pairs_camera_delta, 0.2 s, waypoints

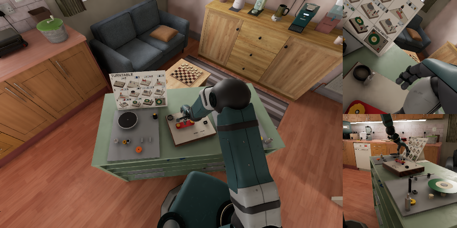R 83 17 961, -7 53 84, -10 -85 52, 63, tips 15 7 124, 24 86 126, 6 85 126. Base. Head 32 58. Camera 943, 0 -53 -85

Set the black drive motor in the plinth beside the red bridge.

position x=-52 y=-9 z=+11 rotation rx=+0.2 ry=-2.3 rz=-5.5 grip=-12 thumb thumb_x=+0 thumb_y=+5 thumb_z=+0 index index_x=+0 index_y=-7 index_z=+0 middle middle_x=+0 middle_y=-5 middle_z=+0 | head pan=+0.2 tilt=+0.0
